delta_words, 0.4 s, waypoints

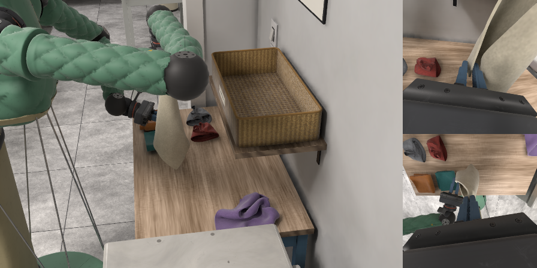R -147 720 1582, 3 100 1, 34 0 -94, 3. L -156 931 1648, 95 26 -17, -18 0 -98, 12. Base. Camera 1871, -2 52 86, 100 3 0

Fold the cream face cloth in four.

R right 0 tipaway 0 close 3 L right 0 tipaway 0 close 10 B500500500
